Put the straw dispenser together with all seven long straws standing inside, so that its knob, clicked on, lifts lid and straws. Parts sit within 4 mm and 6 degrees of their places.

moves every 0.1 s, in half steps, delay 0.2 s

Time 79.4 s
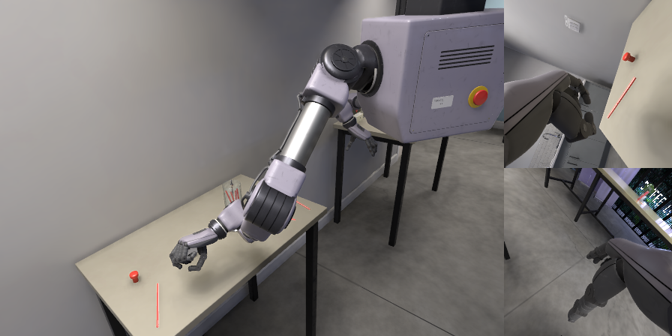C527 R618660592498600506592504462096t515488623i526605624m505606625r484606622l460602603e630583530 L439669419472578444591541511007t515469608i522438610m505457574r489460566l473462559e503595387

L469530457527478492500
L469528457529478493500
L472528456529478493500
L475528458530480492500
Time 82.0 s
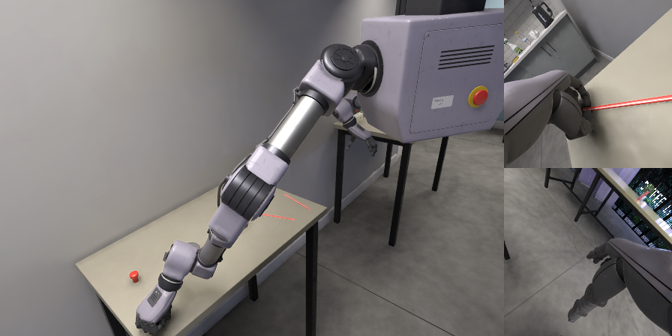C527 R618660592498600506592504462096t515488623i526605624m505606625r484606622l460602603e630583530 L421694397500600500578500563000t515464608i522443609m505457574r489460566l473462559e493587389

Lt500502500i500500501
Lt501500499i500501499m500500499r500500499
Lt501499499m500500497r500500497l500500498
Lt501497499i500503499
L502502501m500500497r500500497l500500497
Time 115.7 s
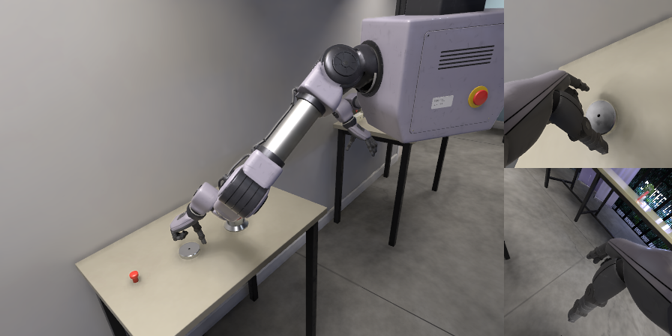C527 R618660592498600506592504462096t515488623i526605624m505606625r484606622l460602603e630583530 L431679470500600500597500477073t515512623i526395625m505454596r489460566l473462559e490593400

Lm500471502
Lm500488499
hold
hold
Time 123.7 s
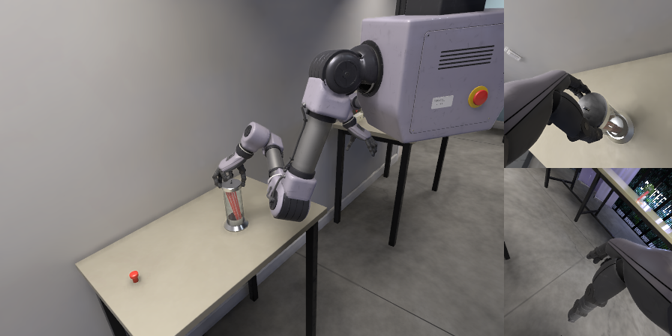C527 R618660592498600506592504462096t515488623i526605624m505606625r484606622l460602603e630583530 L472647507500600500599500489072t514493624i525405627m505408625r488457555l472459551e518620428

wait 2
Lt500494500m500506500
L500500500t500501500m500501500
Li500499500m500499500
hold
Lt500501500i500498500m500499500
L500498500i500498500m500499500
L500492500t500505500i500496499m500495500
L498484499t501499500m500502500r501503511l501503509
L492474490497500500500t501494500i500501499m500506500
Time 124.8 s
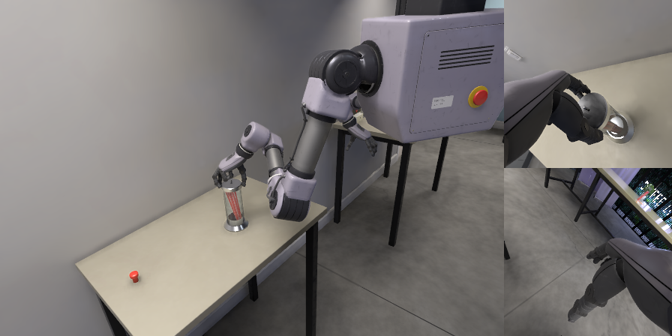C527 R618660592498600506592504462096t515488623i526605624m505606625r484606622l460602603e630583530 L472646507500600500599500489078t514497624i525402627m505405625r488457555l472459551e518620428

L483468479492498501500t501489500i499506499m500511500
L469472464485496504500t500489500i499509499m500512500
L457482450479494505500t500490500i499510499m500512500
L444500437477492506500t500497500i499510500m500510500
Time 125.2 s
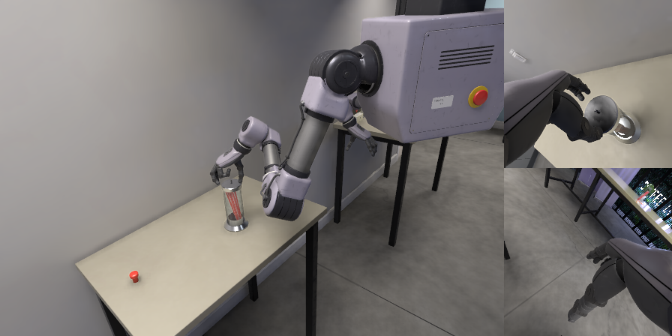C527 R618660592498600506592504462096t515488623i526605624m505606625r484606622l460602603e630583530 L470641504499600496600501490067t515490624i525406626m505412625r489460566l473462559e513618427

L433516431474490506500t500498500i499510500m500505500
L429526431477490506500t500498500i499511500m500503500
L430530436480488503500i500505500
L426536436483488503500i500505500
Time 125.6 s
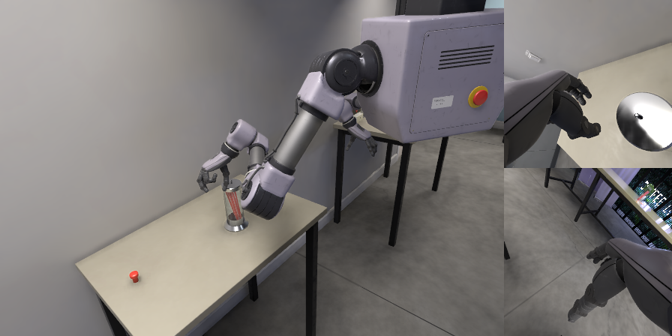C527 R618660592498600506592504462096t515488623i526605624m505606625r484606622l460602603e630583530 L455642488495597477600504497048t515484625i524420625m505423625r489460566l473462559e497607418

L423538439489488502500t500496499i500501500m500503499r500500499
L423538439493486500500t500499500m500501500r500501500
L424540442497486500500t500498500i500501500m500501500
L423542443500486500500t500501500m500499500
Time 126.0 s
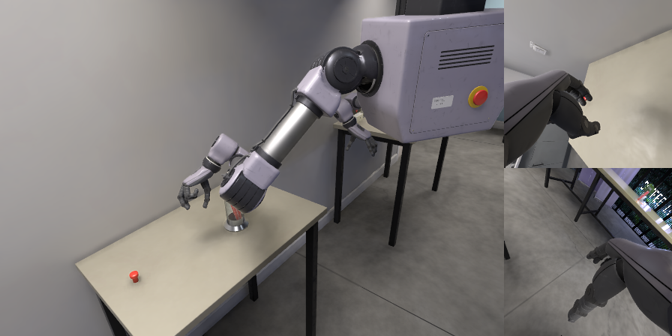C527 R618660592498600506592504462096t515488623i526605624m505606625r484606622l460602603e630583530 L441649476497595468600505505041t515481624i523424625m505425625r489460566l473462559e489599413

L424540444503486500500t500501500m500499500
L421540442507486500500r500499500
L421540442512488501500
L421540442516488501500
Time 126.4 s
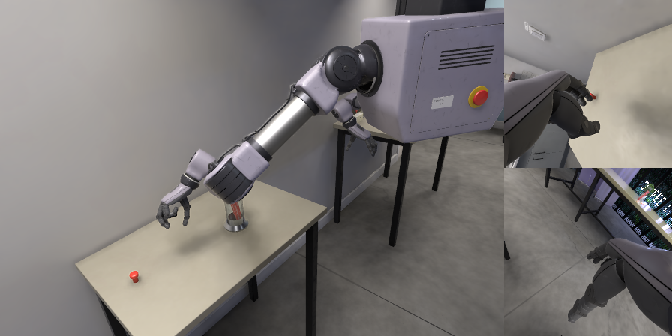C527 R618660592498600506592504462096t515488623i526605624m505606625r484606622l460602603e630583530 L422659462502595469598504517042t515481624i523424625m505425625r489460566l473462559e481588410

L421540442519488501500
L422540440522490503500
L425538440525494506500
L436532445525496506500
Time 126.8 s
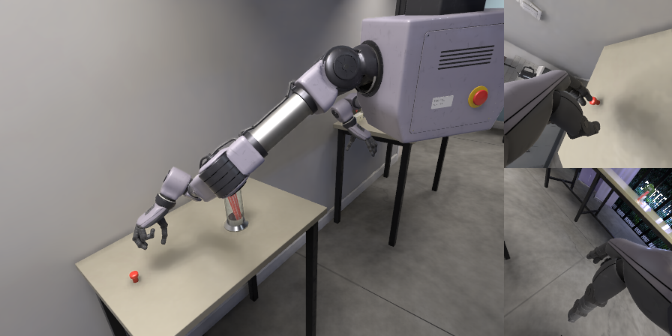C527 R618660592498600506592504462096t515488623i526605624m505606625r484606622l460602603e630583530 L407667451504598480597501526042t515481624i523424625m505425625r489460566l473462559e479585410

L446528455524498504500
L466518471517500504500
L481512482509500504500
L493506493
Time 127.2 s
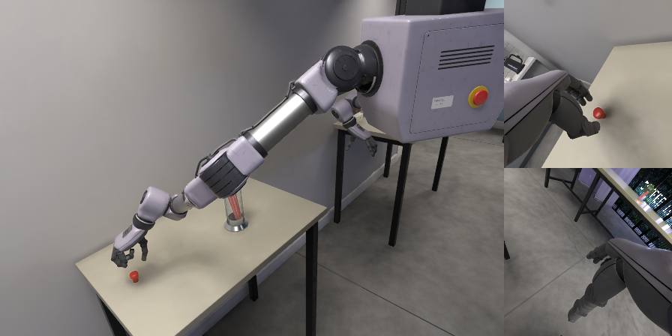C527 R618660592498600506592504462096t515488623i526605624m505606625r484606622l460602603e630583530 L394674441502600497596499529042t515481624i523424625m505425625r489460566l473462559e479586410

L498504499502500501500
hold
hold
hold
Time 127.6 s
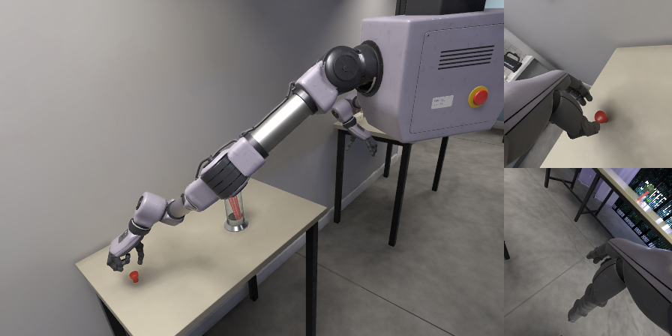C527 R618660592498600506592504462096t515488623i526605624m505606625r484606622l460602603e630583530 L392675439500600500596500528042t515481624i523424625m505425625r489460566l473462559e480587411

hold
hold
hold
L500500503
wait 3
L498508499
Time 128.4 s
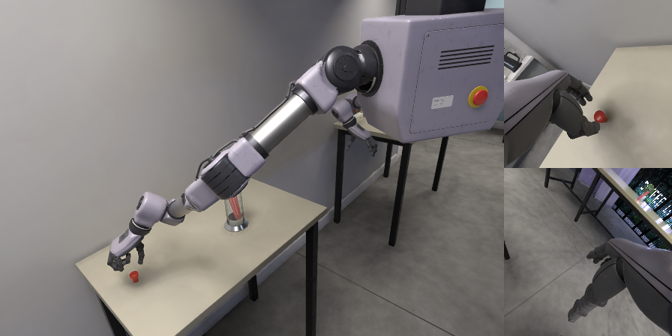C527 R618660592498600506592504462096t515488623i526605624m505606625r484606622l460602603e630583530 L392675440500600500596500528042t515481624i523424625m505425625r489460566l473462559e480587411

L498516499
L500526500
L500532500
L500534500
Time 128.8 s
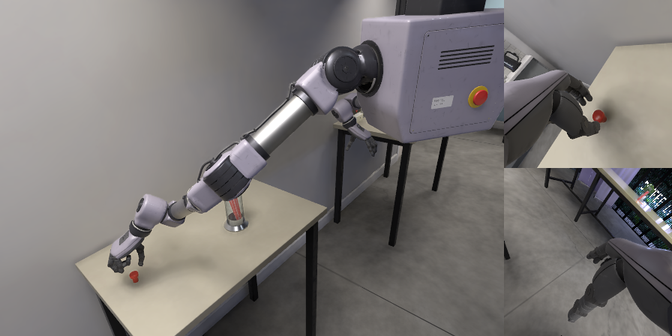C527 R618660592498600506592504462096t515488623i526605624m505606625r484606622l460602603e630583530 L392677439500600500596500528042t515481624i523424625m505425625r489460566l473462559e481589413

L502530501t500499500i500501500m500501500
L500522503t500495500i500505500m500504500
L500514500
L500506500i500505500m500504500
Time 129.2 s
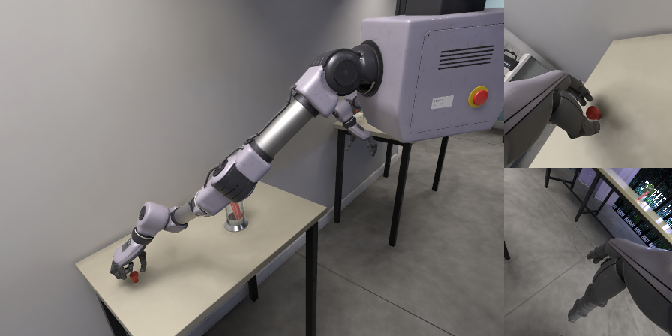C527 R618660592498600506592504462096t515488623i526605624m505606625r484606622l460602603e630583530 L392684440500600500596499528041t515481624i523425625m505425625r489460566l473462559e483596420

Lt500496500i500505500m500504500
Li500504500m500504500
Lt500496500i500505500m500504500
Lt500496500i500505500m500504500
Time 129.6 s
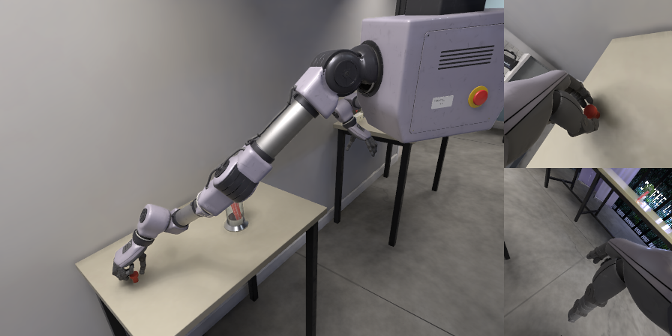C527 R618660592498600506592504462096t515488623i526605624m505606625r484606622l460602603e630583530 L392685440500600500596500528029t515475624i522432625m505431625r489460566l473462559e484597423

Lt500496500i500505500m500504500
Lt500496500i500505500m500504500
Lt500501500i500499500m500505500
Lt500496499i500502499m500501499
Lt501489497i500505498m500503498r500500498l500500498
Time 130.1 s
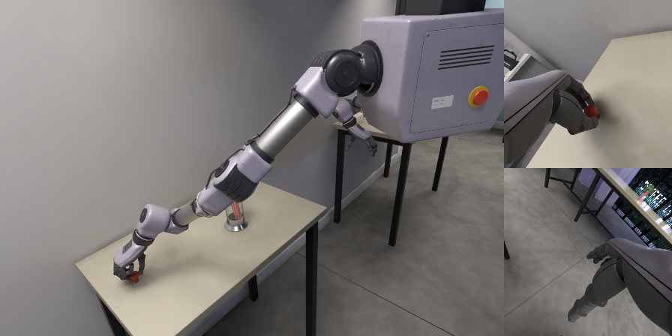C527 R618660592498600506592504462096t515488623i526605624m505606625r484606622l460602603e630583530 L392685440500600500596500528022t515473625i522436626m505435625r489460566l473462559e484597423

Lt501485496i499507498m500503498r500500497
Lt501487497l500500497
Lm500505498r500500497
Lr500500497l500500498
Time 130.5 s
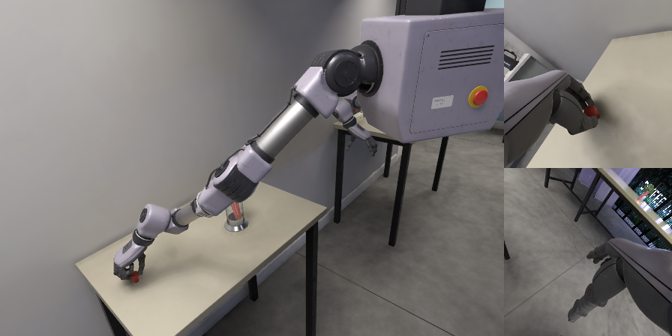C527 R618660592498600506592504462096t515488623i526605624m505606625r484606622l460602603e630583530 L392685440500600500596500528020t515471624i522437625m505436625r489460565l473462558e484597423

L500496500m500506498l500500498
L500488500t501488497i499507498r500500497l500500498
L504474505498500499500l500500498
L514462515495498497500t501487496r500499497l500499498
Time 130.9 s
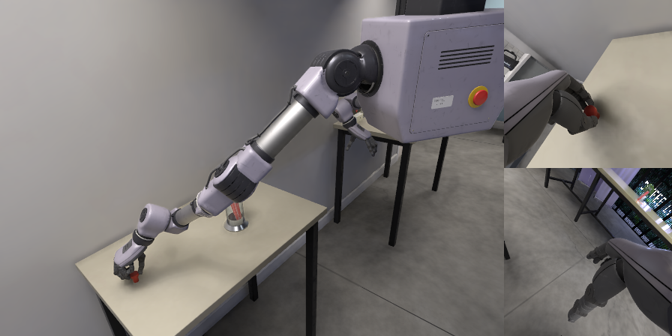C527 R618660592498600506592504462096t515488623i526605624m505606625r484606622l460602603e630583530 L392684440500600500596500528020t515471624i522437625m505436625r489460561l473462555e484597422

L529452528492498494500t502486496i499508498m500506498r500499497l500499498
L545446541487498494500t502484495m500507497l500499498
L556446552485502494500i499509497r500499498
L565448560482508497500l500499499
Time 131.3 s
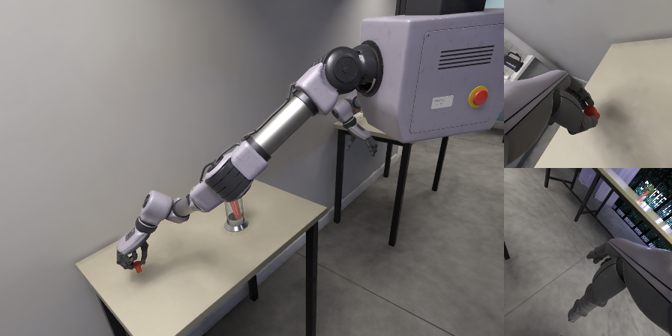C527 R618660592498600506592504462096t515488623i526605624m505606625r484606622l460602603e630583530 L397676444502600495596499530020t515471624i522437625m505436625r488459557l473462553e481590413

L568450563482512502500r500499499
L570448564482514505500
L567450564488516506500
L569448565491518509500
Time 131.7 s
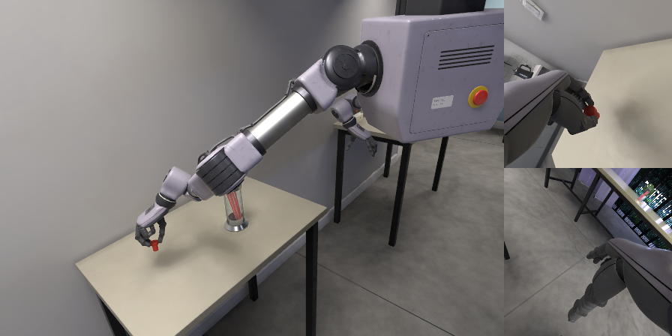C527 R618660592498600506592504462096t515488623i526605624m505606625r484606622l460602603e630583530 L411664456501598482597503524019t515471624i522437625m505436625r488458556l472461551e478583408

L570450564494518508500
L572452565497518508500
L570456564501518506500
L571456562505516503500
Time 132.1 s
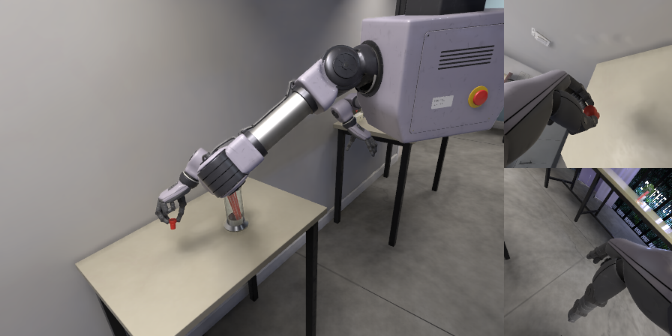C527 R618660592498600506592504462096t515488623i526605624m505606625r484606622l460602603e630583530 L425653469492597477599511510019t515471624i522437625m505436625r488457556l472461551e479584407

L571456562507516500500
L572458561510516497500
L574460559511514495500
L574462559510514492500
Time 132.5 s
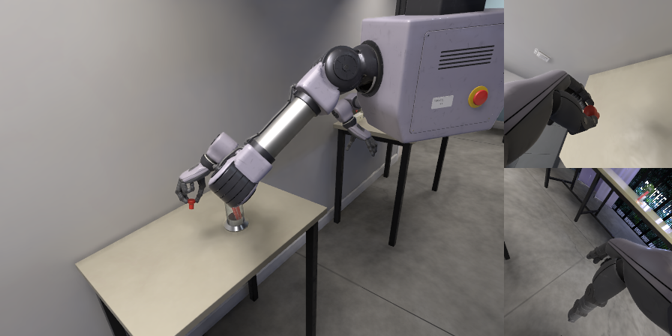C527 R618660592498600506592504462096t515488623i526605624m505606625r484606622l460602603e630583530 L443642484487598483599513497019t515471624i522437625m505436625r488457556l472461551e485594410

L575464560512516489500
L571466559514518488500
L567470554512518486500
L557474547509516487500
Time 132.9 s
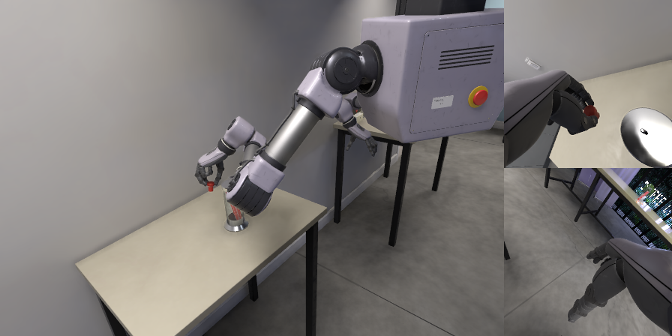C527 R618660592498600506592504462096t515488623i526605624m505606625r484606622l460602603e630583530 L457635496491599492599508488019t515471624i522437625m505436625r488457556l472461551e492602415

L544480538507512490500
L527486524505508493500
L514494512502504497500
L505498503501502498500
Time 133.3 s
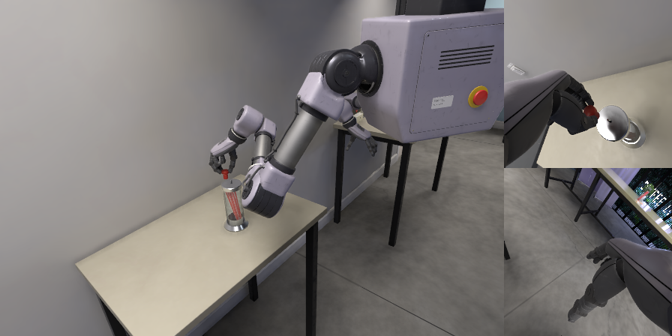C527 R618660592498600506592504462096t515488623i526605624m505606625r484606622l460602603e630583530 L469630506499600499597500477019t515471624i522437625m505436625r488457556l472461551e501611424

L502500501
hold
hold
hold
hold
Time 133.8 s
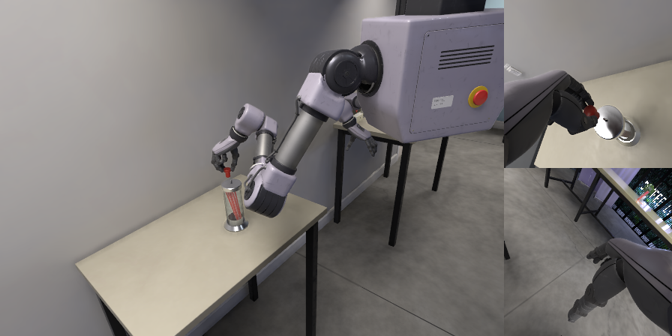C527 R618660592498600506592504462096t515488623i526605624m505606625r484606622l460602603e630583530 L470630507500600500597500477019t515471624i522437625m505436625r488457556l472461551e502612424

hold
L504502501
L510506502
L518510505
L523514506
L521516505
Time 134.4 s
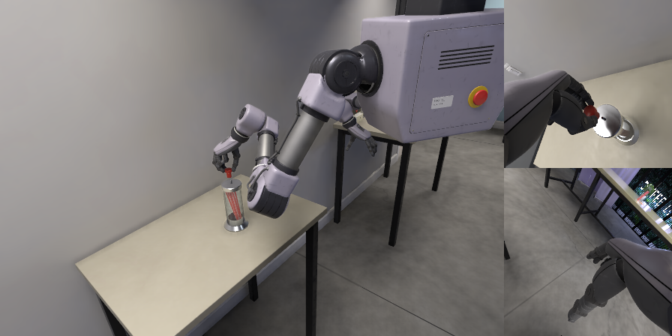C527 R618660592498600506592504462096t515488623i526605624m505606625r484606622l460602603e630583530 L471631507500600500597500477019t515471624i522437625m505436625r488457556l472461551e504613425

L515516503
L507516500
L503516500
L500516500
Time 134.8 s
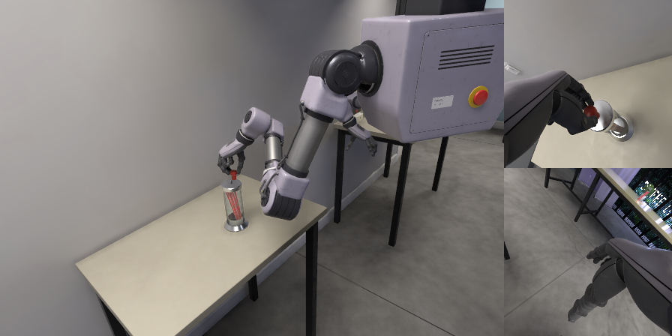C527 R618660592498600506592504462096t515488623i526605624m505606625r484606622l460602603e630583530 L475634508500600500597500477019t515471624i522437625m505436625r488457556l472461551e512618428

L500512500
L500506500
hold
hold
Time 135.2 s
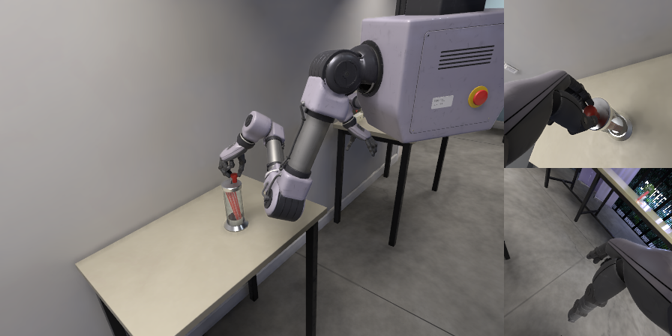C527 R618660592498600506592504462096t515488623i526605624m505606625r484606622l460602603e630583530 L475637508500600500597500477019t515471624i522437625m505436625r488457556l472461551e514619427

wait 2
L500502500t503474490i499514495m500512495r500500501
L500504500t505462482i498520492m500518492
L500506500i498521492l500499500
L503508500t505462482i498522491m500519491
L504514498r500500499
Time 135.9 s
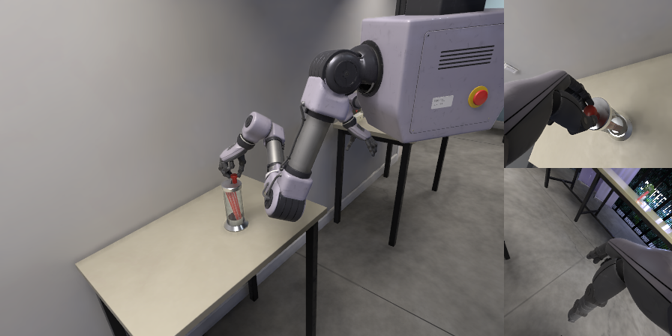C527 R618660592498600506592504462096t515488623i526605624m505606625r484606622l460602603e630583530 L475637508500600500597500477018t515469624i522437625m505436625r488457556l472461551e514619427

L506520499
L507528497
L511534495t505461481i498520492l500500499
L511538495
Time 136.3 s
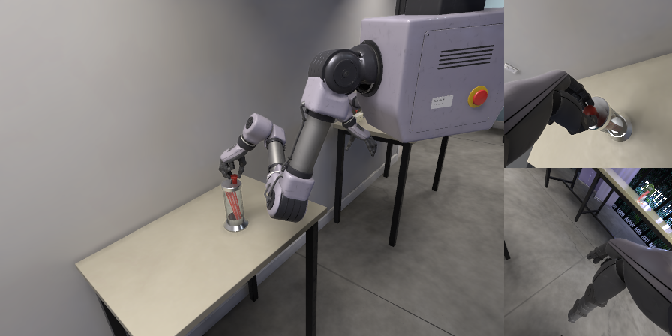C527 R618660592498600506592504462096t515488623i526605624m505606625r484606622l460602603e630583530 L475638508499600501597501477018t514470624i522438625m505437624r488457556l472460551e516619427

L511542495
L512542494
hold
hold
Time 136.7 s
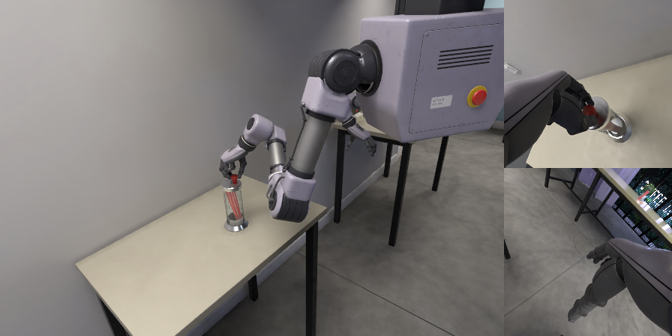C527 R617660592497600506592505462096t515488623i526605624m505606625r484606622l460602603e630583530 L475639508498600501597502477018t514470624i522438625m505436624r488457556l472460550e518620426

hold
hold
L510540492
L509534494
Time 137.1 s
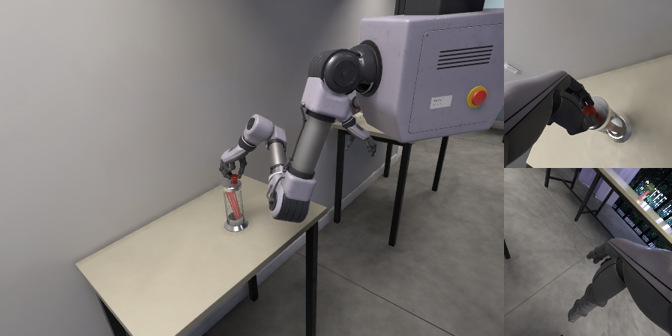C527 R617660592497600506592505462096t515488623i526605624m505606625r484606622l460602603e630583530 L475639508498600501597502477018t514469623i522438625m505436624r488457556l472460550e518620426

L506526495
L503516495
L501504496
L500494497
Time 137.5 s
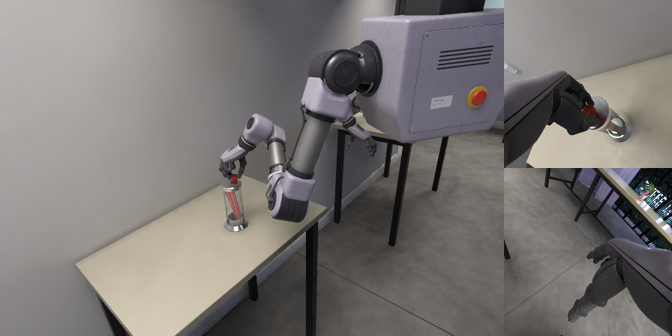C527 R618660592498600506592504462096t515488623i526605624m505606625r484606622l460602603e630583530 L475638508499600501597501477018t514469624i522438625m505436624r488457556l472460550e517620427

L498488499
L497486500
L497490500
hold
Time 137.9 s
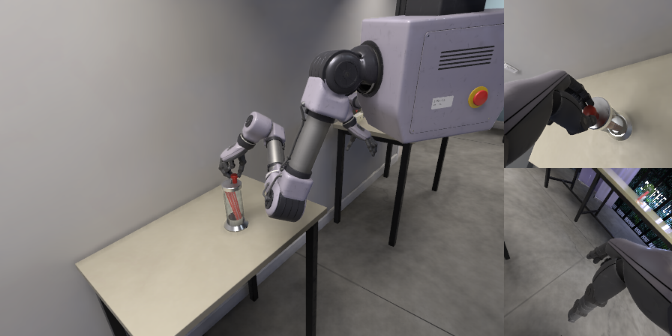C527 R618660592498600506592504462096t515488623i526605624m505606625r484606622l460602603e630583530 L475637508500600500597500477018t513469624i522438625m505436625r488457556l472460550e515619427

L500498500
hold
hold
hold
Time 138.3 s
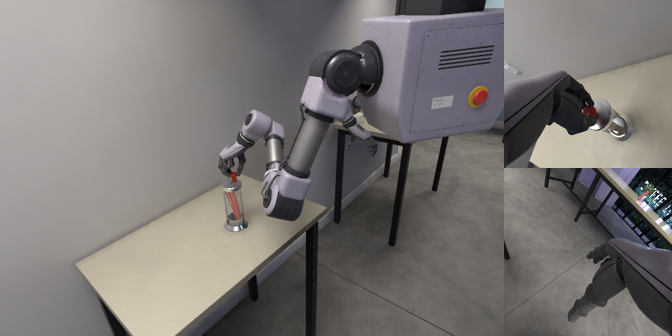C527 R618660592498600506592504462096t515488623i526605624m505606625r484606622l460602603e630583530 L475635508500600500597500477018t513469624i522438625m505436625r488457556l472460550e514618427

L500506500t503479493i499511497m500510496
L500508500t500499500i500501500m500501500
L500506500t500501500i500499500m500499500
hold
Lt500500499i500499499m500499499
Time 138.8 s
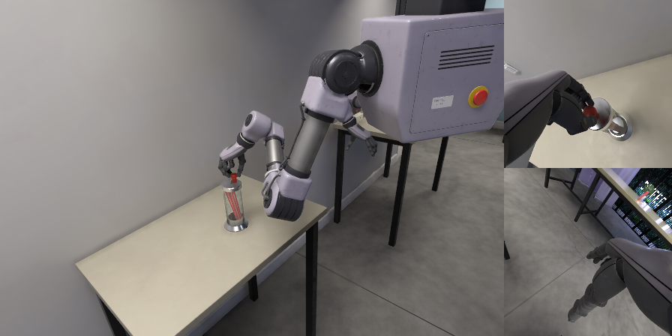C527 R618660592498600506592504462096t515488623i526605624m505606625r484606622l460602603e630583530 L475636508500600500597500476020t513471624i522437625m505435625r488457556l472460550e514619427

Li500499500m500499500
Lt500504500i500495500m500495500r500500501
Lt501506500i501493500m500493500r500502505l500501504
Lm500494500r500501505
